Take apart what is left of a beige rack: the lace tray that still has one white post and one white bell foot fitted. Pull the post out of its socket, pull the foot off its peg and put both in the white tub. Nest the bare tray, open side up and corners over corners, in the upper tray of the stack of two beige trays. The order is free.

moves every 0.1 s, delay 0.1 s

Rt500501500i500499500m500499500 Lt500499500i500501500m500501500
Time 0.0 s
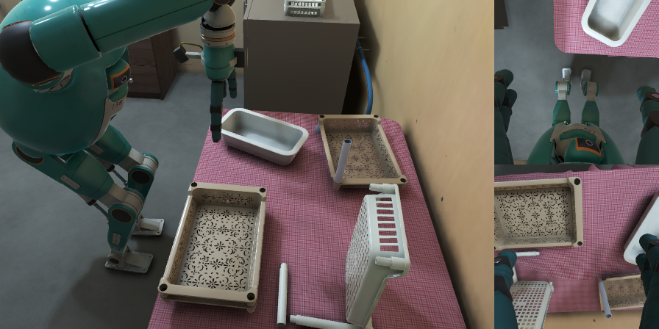C544 R488610405499600500510500599126t500425646i512574647m488574647e419568383 L476607498500600499490499401126t500575645i512426647m488426647e462562570

R504502501499495501500t500509500i500491500m500491500 Lt500491500i500509500m500509500
R511505503496488502500t500512500i500488500m500488500 Lt500488500i500512500m500512500
R515506504495483502500t500511500i500489500m500489500 Lt500489500i500511500m500511500
R516506504495482502500t500508499i500490499m500490499 Lt500492500i500511500m500511500
R515507503494482502500t500507500i500489500m500489500 Lt500493500i500511500m500511500
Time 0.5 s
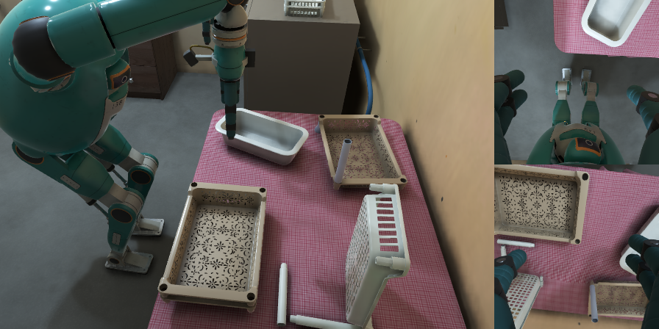C544 R495613406497600492484507598101t500439646i512558647m488558647e425568387 L476607498500600499490499401102t500561646i512442647m488442647e462562570

R515507504494482502500t500506500i500489500m500489500 Lt500494500i500511500m500511500
R516506504494482503500t500506500i500488500m500488500 Lt500494500i500511500m500511500
R516506504495482503500t500507500i500489500m500489500 Lt500494500i500511500m500511500
R515507504495482502500t500508500i500489500m500489500 Lt500493500i500511500m500511500
R515507503494482502500t500508500i500488500m500488500 Lt500492500i500511500m500511500
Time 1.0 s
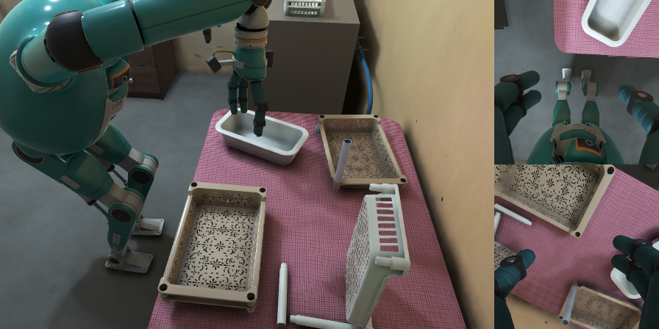C544 R503616408497598481451515586075t500449646i512542647m488542647e434569394 L476607498500600499490499401076t500551646i512458647m488458647e462562570

R515506503494483502500t500509500i500490500m500490500 Lt500491500i500505500m500505500
R515507504495482502500t500509500i500495500m500495500 Lt500491500i500505500m500505500
R515507504495482502500t500509500i500497500m500497500 Lt500491500
R515507504494482502500t500510500i500498500m500498500 Lt500501500i500501500m500501500
R516506505494482502500t500503499i500495499m500495499e510500513 Lt500493499i500508499m500508499
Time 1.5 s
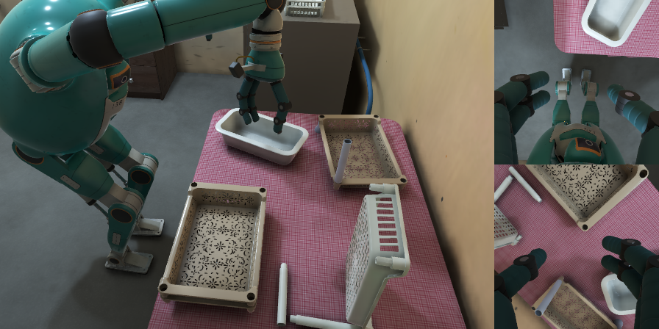C544 R512620410501595470425520562054t500463646i512534647m488534647e441570400 L476607498500600499490499401062t500542646i512464647m488464647e462562570

R516506505495482502500t500513497i500487497m500487497 Lt500496500i500501500m500501500
R516506505494482502500t500504499i500497499m500497499 Lt500491499i500506499m500506499
R517507505494482502500t500501501i500503501m500503501 Lt500499500i500497500m500497500
R517507505495483502500
R517507506495482502500t500498501 Lt500502500
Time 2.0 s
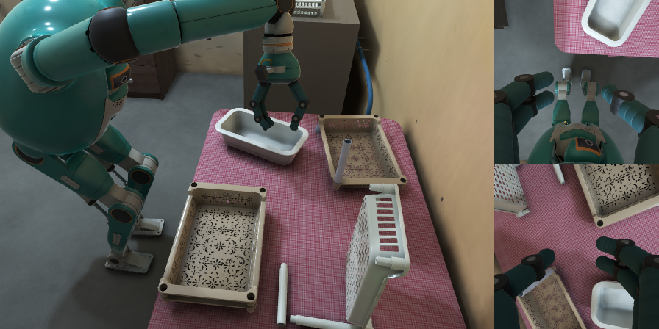C544 R520623413508593463409521535047t500466645i512531647m488531647e446572407 L476607498500600499490499401053t500536646i512466646m488466646e462562570

R517506506494482503500i500502500m500502500
R517506506494482502500
R517506506495482502500
R517506507495482502500
R518506507495482502500
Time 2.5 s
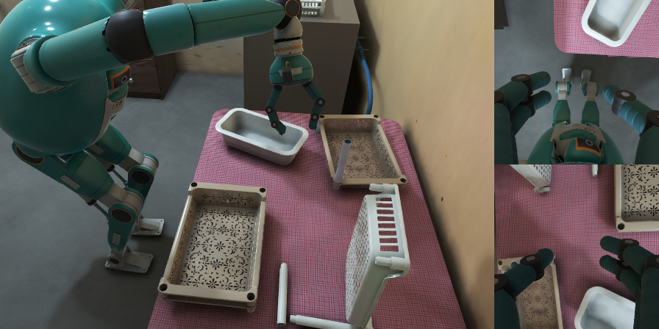C544 R530627416517589458402518499049t500466646i512533647m488533647e450575412 L476607498500600499490499401056t500537645i512465646m488465646e462562570

R519507507494482502500
R518507507494482502500
R517506507495482502500
R518506506495482502500
R518506506494482502500
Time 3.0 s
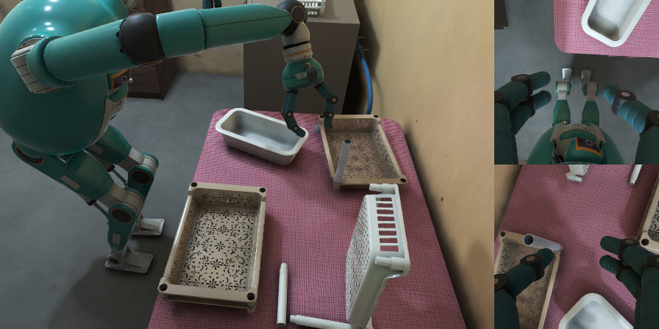C544 R540630420528586457407512464049t500466646i512533647m488533647e454579417 L476607498500600499490499401056t500537645i512465646m488465646e462562570

R518506507494482503500
R518506507495482503500
R518506506495483502500
R518507506495482502500
R513505504496487501500
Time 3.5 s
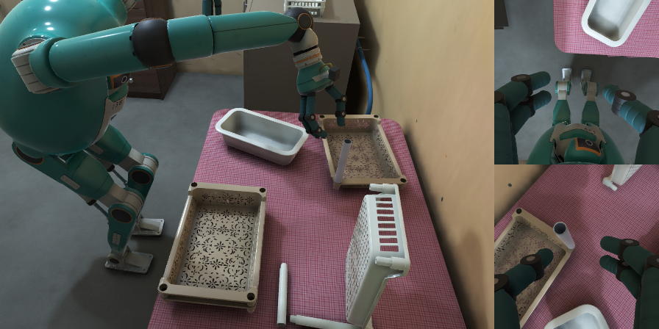C544 R551634424539583460426502432049t500466646i512533647m488533647e457583422 L476607498500600499490499401056t500537645i512465646m488464646e462562570

R505502502498494500500
hold
hold
R501501499t500501500i500499500m500499500
R507509495t500505500i500495500m500495500
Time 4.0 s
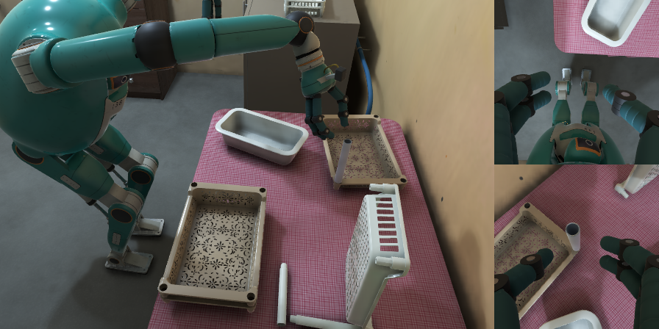C544 R552634424540582460428501430049t500466646i512533647m488533647e457584422 L476607498500600499490499401056t500537645i512465646m488464646e462562570

R512517491501499501500
R512519490t500505500i500495500m500495500
R509516492t500506500i500495500m500495500
R507515493t500506500i500495500m500495500
R506514494t500506500i500495500m500495500
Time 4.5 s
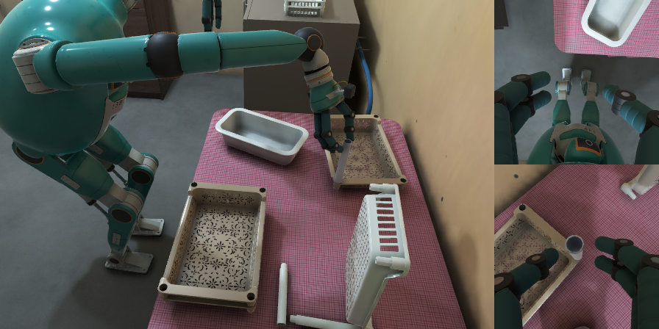C544 R557643420540583461429501430034t500474646i512526647m488526647e461592426 L476607498500600499490499401056t500537645i512465646m488464646e462562570

R504508496t500506500i500495500m500495500
Rt500506500i500495500m500495500
Rt500506500i500495500m500495500
Rt500506500i500495500m500495500
Rt500501500i500495500m500495500
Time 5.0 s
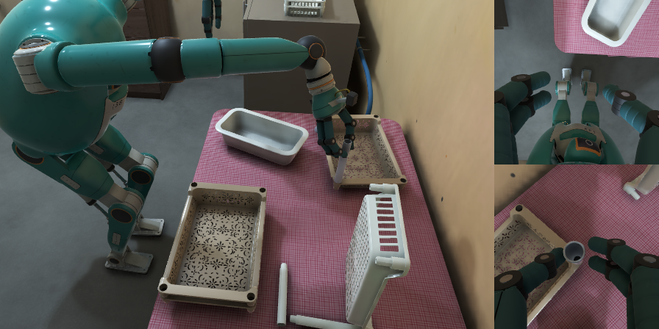C544 R558645419540583461429502430019t500482646i512519647m488519647e461594427 L476607498500600499490499401056t500537645i512465646m488464646e462562570

Ri500495500m500495500
Ri500495500m500495500
R500500500i500495500m500495500
Ri500495500m500495500
Ri500495500m500500499
Ri500497500m500501500
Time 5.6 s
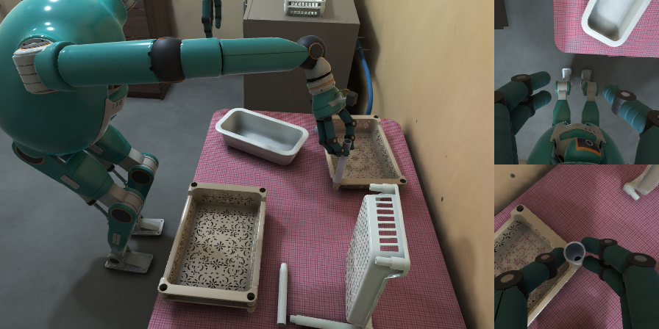C544 R558645419540583461429502430014t500481646i512511647m488513647e461594427 L476607498500600499490499401056t500537645i512465646m488464646e462562570

Rt500513495i500492496m500491496
R500498501t500520491i500487493m500485494 L502502500501501499500
R499487502t500516494i500490495m500488496 L509510496504504497500
R497473503t500517493i500488495m500487495 L517518492507507494500
R497467503t500520491i500486494m500484494 L521522491508509492500
R496467504t500523488i500484492m500482492 L521523491508509492500
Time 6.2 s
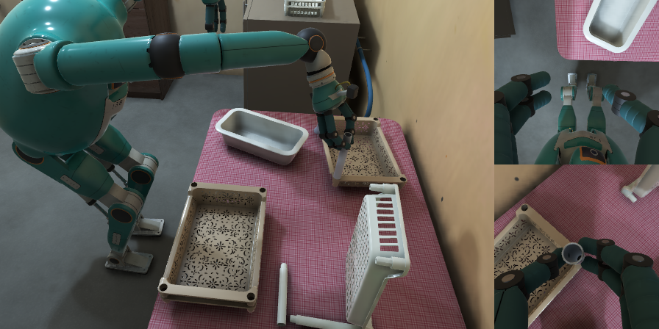C544 R557638420540583461429501430010t500484645i512509646m488512646e460589427 L481613496506600506483507402056t500537645i512464646m488464646e464564564

R496468505t500526486i500482491m500479490 L522523492509509492500
R495467507500499500500t500529484i500481491m500477489 L522522491509509492500
R494467513500496500500t500530483i500482491m500476488 L521519490508509492500
R492468519501493500500 L520517490508509492500
R491471526501489500500m500475487 L520514489508509492500
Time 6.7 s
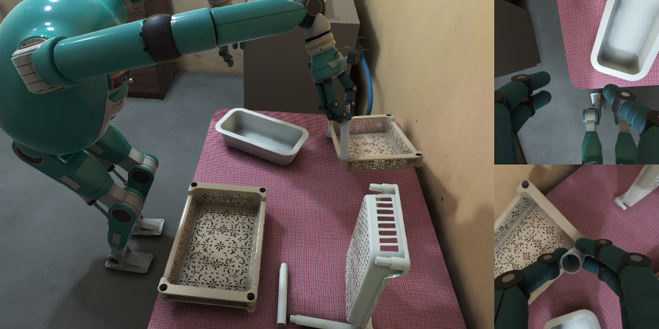C544 R555620425541583463432501427008t500484645i512507645m488512646e458580428 L493624491522595520468526409056t500537645i512464646m488464646e466568552

R489475531500487499500e489476491 L521511488509509491500
R489478535500486499500 L521508487509510491500
R488480536501485500500 L520505487508510492500e495500477
R487483537501483500500 L520503486508509492500e494501477
R486486536501482500500 L520501485508509492500
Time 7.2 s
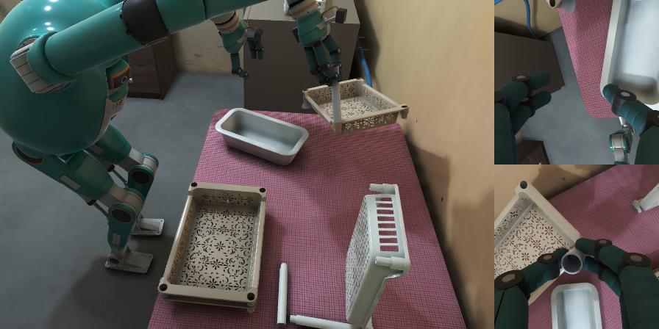C544 R548608443550583475453501412007t500485645i512507645m488512646e452569424 L505629485541587529458546422056t500537645i512464646m488464646e464570539

R485491535501482500500 L519500485508509492500
R485493534501482499500 L520499485508509492500
R485495533501482500500 L520499486509510492500
R486497529500483500500i500484492 L518499486508509492500
R491498519500489500500 L511500491505505495500
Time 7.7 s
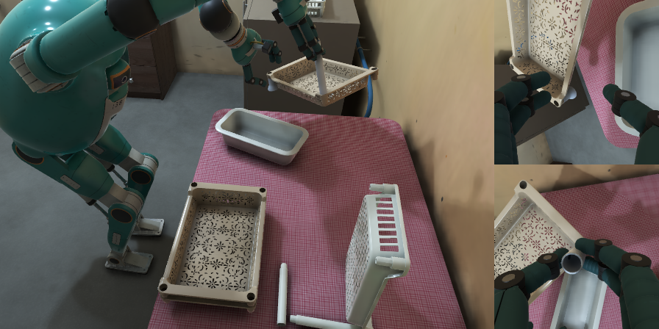C544 R539604463556583494489501401007t500485645i512507645m488512646e449566420 L518629476559573534454565440056t500537645i512464646m488464646e461574527

R497499506501496500500 L504500497
hold
hold
hold
R500500500
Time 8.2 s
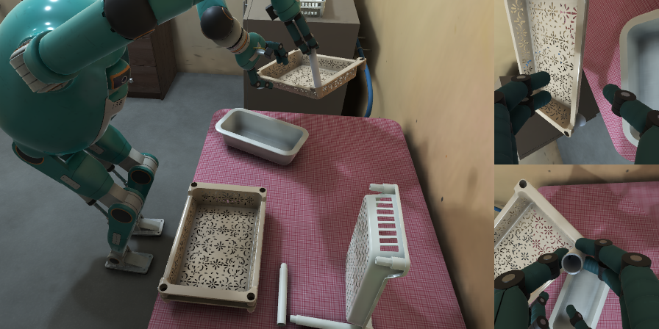C544 R538603465556583496492501400007t500485645i512507645m488512646e449566419 L519629475561572534454567442056t500537645i512464646m488464646e461575526

hold
hold
hold
Ri500484493m500474486
hold
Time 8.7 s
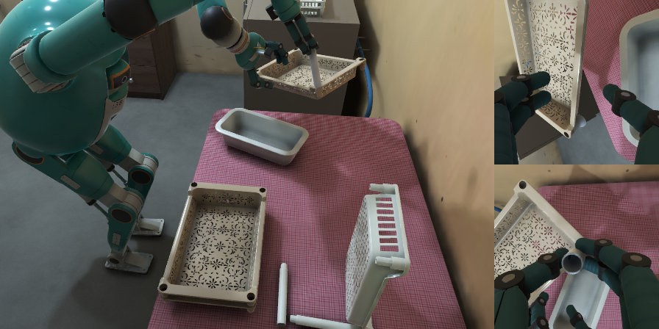C544 R538603465556583496492501400007t500485645i512507645m488512646e449566420 L519629475561572534454567441056t500537645i512464646m488464646e461575526

hold
hold
hold
hold
hold
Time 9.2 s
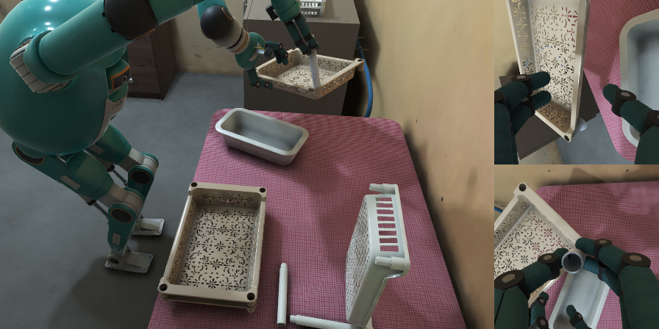C544 R538603465556583496492501400007t500485645i512507645m488512646e449566420 L519629475561572534454567441056t500537645i512464646m488464646e461575526

hold
hold
hold
hold
hold
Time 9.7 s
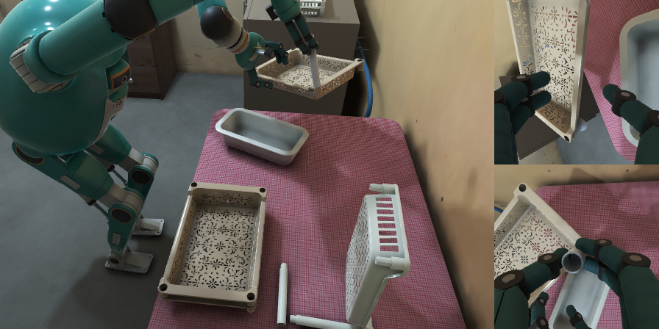C544 R538603465556583496492501400007t500485645i512507645m488512646e449566420 L519629475561572534454567441056t500537645i512464646m488464646e461575526

hold
L512509503500503496500t500495500i500505500m500505500
L523518506500506493500
L524522507500505494500t500495500i500505500m500505500
L519520505500503496500t500495500i500505500m500505500
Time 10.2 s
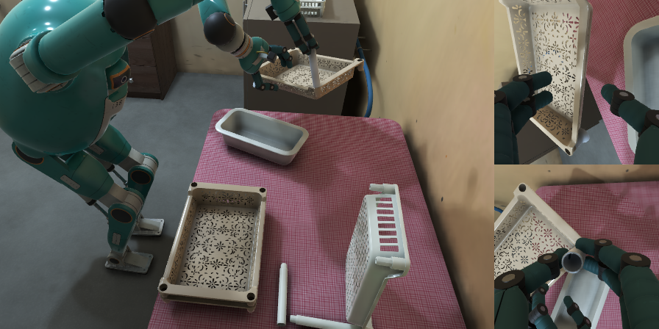C544 R538603465556583496492501400007t500485645i512507645m488512646e449566420 L525634477567567531456570444048t500533646i512468647m488468647e464578528

L515518504t500495500i500505500m500505500
Rt500528484i500485493m500473485 L512516503t500495500i500505500m500505500
L507510501t500495500i500505500m500505500
Lt500495500i500505500m500505500
L499500500t500495500i500505500m500505500
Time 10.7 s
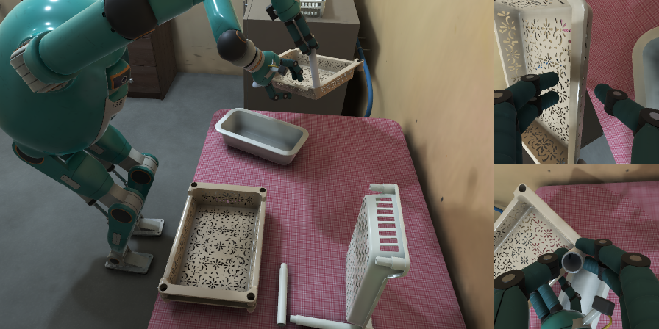C544 R538604465556583496492501400007t500485645i512507645m488512646e449566420 L532642478569566530456571445035t500527646i512475647m488475647e466582528

Lt500495500i500505500m500505500
Lt500495500i500505500m500505500
Lt500495500i500505500m500505500
Lt500495500i500505500m500505500
Lt500495500i500505500m500505500
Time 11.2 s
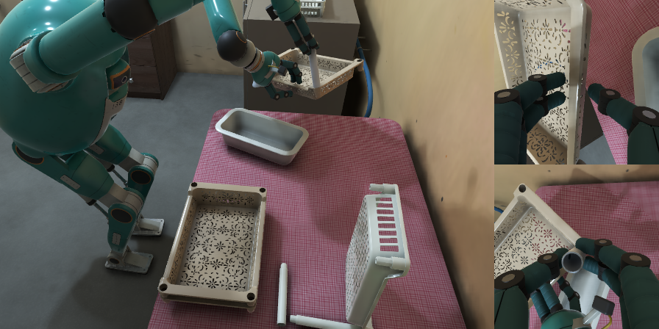C544 R538603465556583496492501400007t500485645i512507645m488512646e449566420 L531642478569566530456571445020t500519646i512482647m488482647e466582529

Lt500495500i500505500m500505500
Lt500495500i500505500m500505500
Lt500495500i500505500m500505500
Lt500495500i500505500m500505500
Lt500495500i500505500m500505500
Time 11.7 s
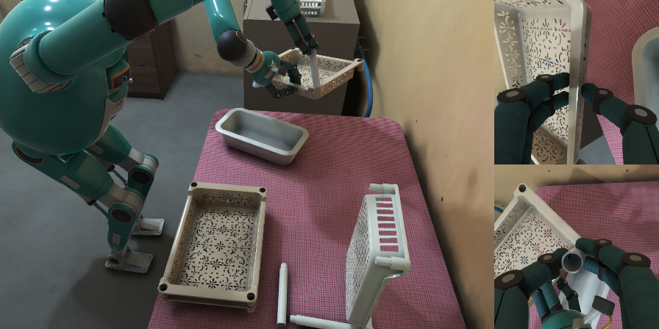C544 R538603465556583496492501400007t500485645i512507645m488512646e449566420 L531642478569566530456571445006t500512646i512489647m488489647e466582529

Lt500495500i500505500m500505500
Lt500499500i500501500m500501500
Lt500489494i500509496m500509496
R500499500501500500500 Lt500478486i500518490m500518490
Lt500471480i500524486m500524486
R500499500 Lt500473482i500523487m500523487
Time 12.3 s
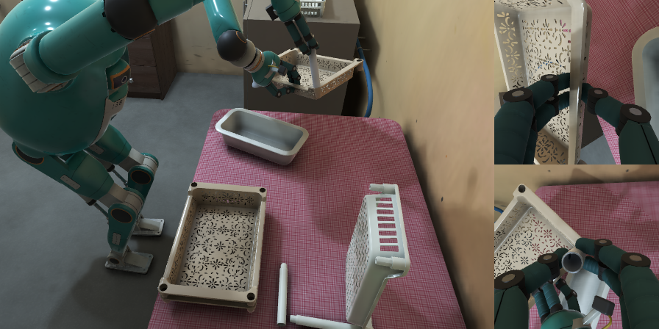C544 R538603465556583497492501400007t500485645i512507645m488512646e449566420 L531642478569566530456571445000t500507644i512492646m488492646e466582529

R499494500 L500500500t500474484
R499488500i500486493m500472484 Lt500475484i500523487
R499484499
R499482498
R498480497
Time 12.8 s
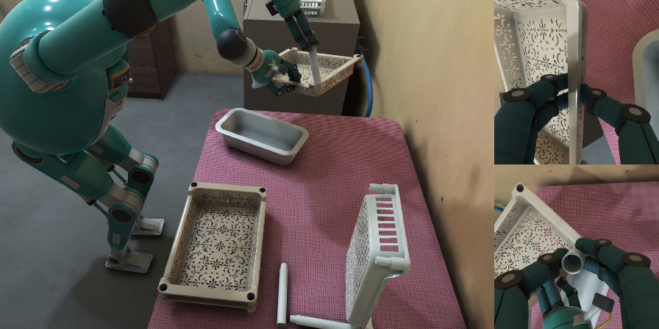C544 R538600465555583497493501400007t500485645i512507645m488512646e448565421 L532640478570566529457571444000t500505643i512491646m488492646e465582529

R499479497 Lt500478486i500526486m500524487
R499479497
R498487499
R499492500
hold
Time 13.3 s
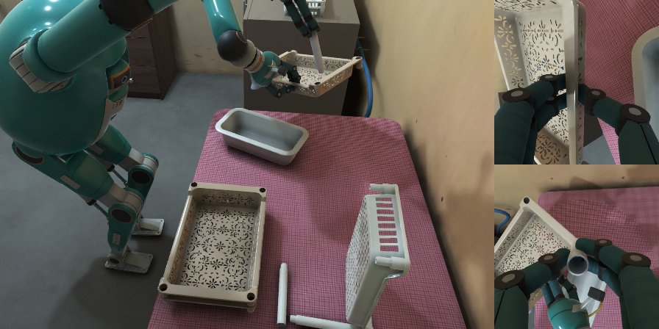C544 R537591464556583497492502400006t500486644i512507645m488512646e447562422 L531642478569566530456571444000t500504642i512491646m488492646e466582529

R500501500 L500499500
hold
Lt500478487i500526485
Rt500526486m500471483
R496502498502500504500 L498500504
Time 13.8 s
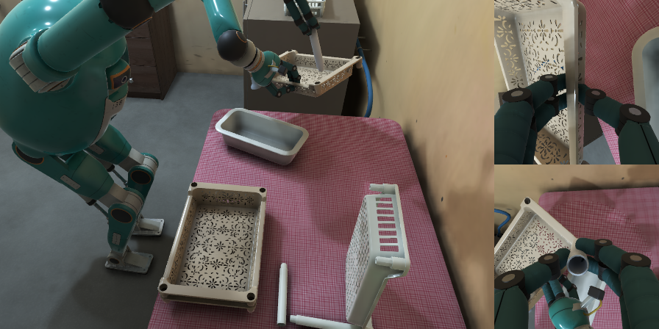C544 R537591464556583497492502400006t500486644i512507645m488512646e447562422 L531642479569566530456571444000t500505643i512491646m488492646e466582529

R490504493505500510500 L494500511
R485506490507499514500 L491500516
R484506490507499515500 L491500517
R484507491507499515500 L491500517
R484509492508498515500 L491500517
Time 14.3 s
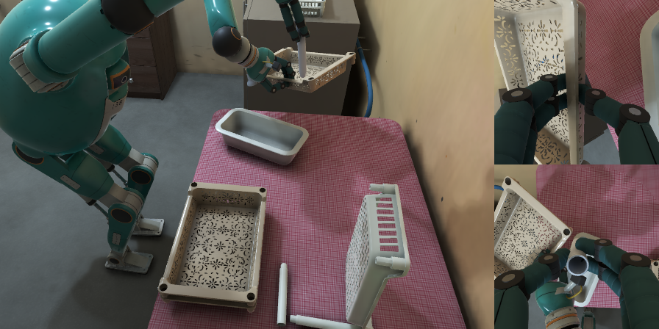C544 R529594460534594508492511401006t500486644i512507645m488512646e448565420 L527642486569566530456571444000t500505643i512491646m488492646e467578537

R485512493508498516500 L491500517t500479488i500527485
R485516495507499516500 L491500517501500500500
R486523501507499515500 L491500517
R487531506507499515500 L491500517
R488538510507499515500 L491500516
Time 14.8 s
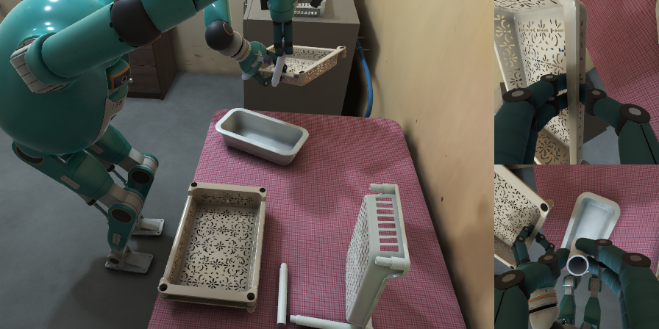C544 R521605459506597522489522403006t500486644i512507645m488512646e452572419 L522642496569566530456571445000t500505643i512492646m488493646e468574546

R488542514507499515500e509521499 L491501517
R488544516507499514500 L491501517
R489545516507499514500 L491500517
R489545515507499514500 L491500517
R489545515507499514500 L491501517
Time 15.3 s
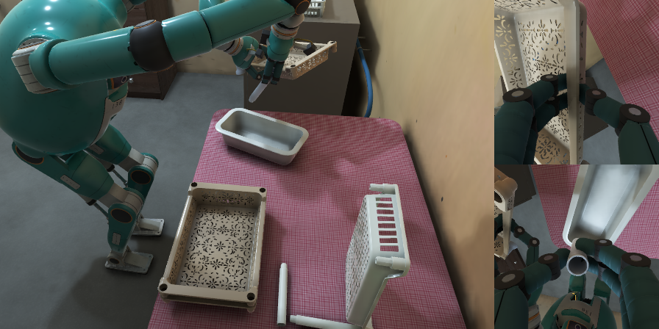C544 R513632469477591535483531407006t500486644i512507645m488512646e457586419 L516642506569566530456571445000t500505643i512492646m488493646e468571555

R491534513505499511500 L493500513
R496516506 L497500506i500527484m500524486
hold
Rt500525487i500486494m500470482
hold
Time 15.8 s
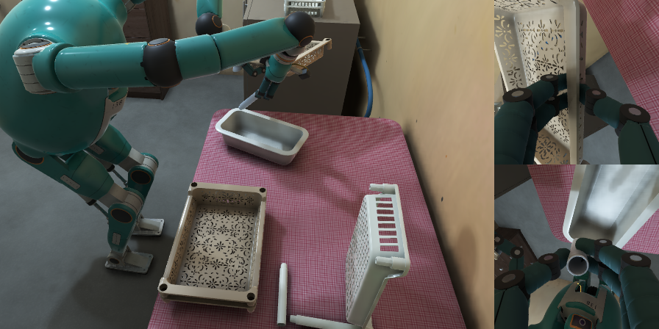C544 R511638471470588537481533408006t500486644i512507645m488512646e459592421 L515642508569566530456571445000t500505643i512492646m488493646e467570558

R500508500
R500522500 L499499500
R500533499
R500536500
R502534499 Lt500479489
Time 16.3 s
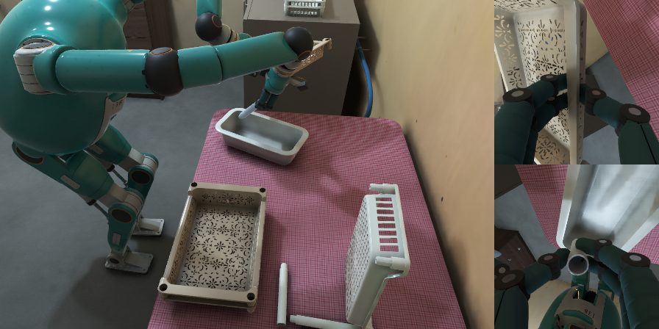C544 R511650471470588537481533408006t500486644i512507646m488512646e460598419 L515642508569566530456571445000t500505643i512492646m488493646e467570558

R503531498
R505526496
R507521495
R508518494 L500500500
R509518493
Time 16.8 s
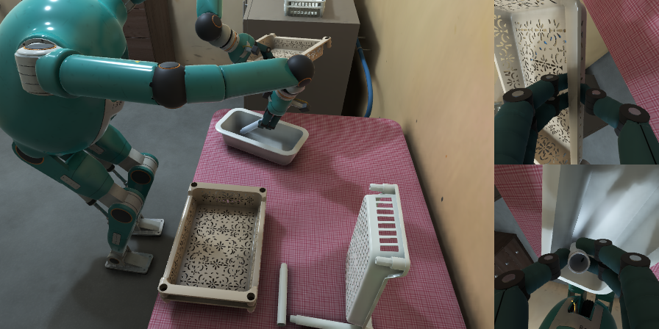C544 R514664469470588538481533408006t500486644i512508646m488512646e461606422 L515642508569566530456571445000t500505644i512492646m488493646e467570558

R509518492i500484492
R509518493
R507514494i500482490
hold
Ri500480489m500472483
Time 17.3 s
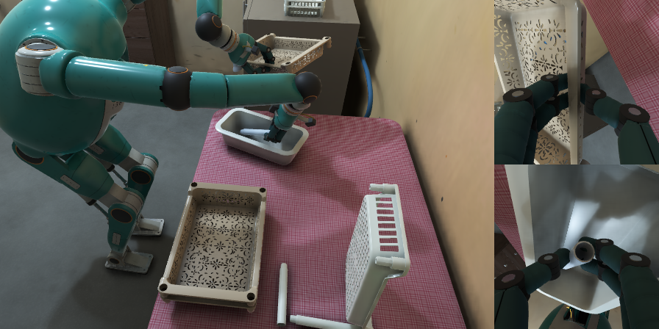C544 R518671466470587538481534408007t500486644i512510648m488511645e463611428 L515642508569566530456571445000t500505644i512492646m488493646e467570558

hold
Lt500479489i500527483
R501501500499500500500t500513495i500489495m500485493 L501495499498501499500
R501500500t500499500i500500501m500500501 L504486497493504499500
Rt500499500i500502500m500501501 L505480496490506499500
R500498501t500498499i500503499m500502500 L505479496489507499500e493489525
